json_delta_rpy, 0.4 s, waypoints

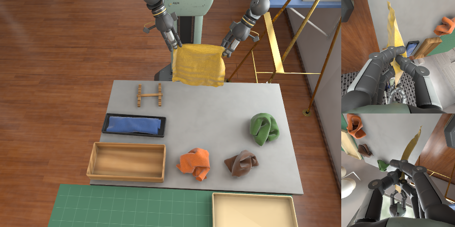R 527 -47 1095, 30 39 -87, -90 -18 -40, 0, tips 0 2 142, 23 -7 143, 0 14 150, -23 -8 143. L 513 181 1045, 29 -50 -81, 95 5 31, 0, tips 0 3 145, 23 6 143, 0 -11 150, -23 7 143. Base. Camera 1381 -3 1870, -54 -5 -84, -4 100 -4

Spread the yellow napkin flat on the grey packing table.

{"right": {"position": {"x": -23.2, "y": -3.9, "z": -18.6}, "rotation": {"roll": 4.3, "pitch": 4.5, "yaw": -8.2}, "thumb": {"thumb_x": 0.0, "thumb_y": 9.8, "thumb_z": -6.3}, "index": {"index_x": 0.0, "index_y": -0.3, "index_z": -0.2}, "middle": {"middle_x": 0.0, "middle_y": -19.0, "middle_z": -7.5}, "ring": {"ring_x": 0.0, "ring_y": -0.6, "ring_z": -0.8}}, "left": {"position": {"x": -8.3, "y": 11.7, "z": 26.6}, "rotation": {"roll": 5.0, "pitch": -1.8, "yaw": -1.1}, "thumb": {"thumb_x": 0.0, "thumb_y": -14.8, "thumb_z": -8.2}, "index": {"index_x": 0.0, "index_y": -0.6, "index_z": -0.3}, "middle": {"middle_x": 0.0, "middle_y": 18.5, "middle_z": -7.6}, "ring": {"ring_x": 0.0, "ring_y": 0.6, "ring_z": -0.4}}}
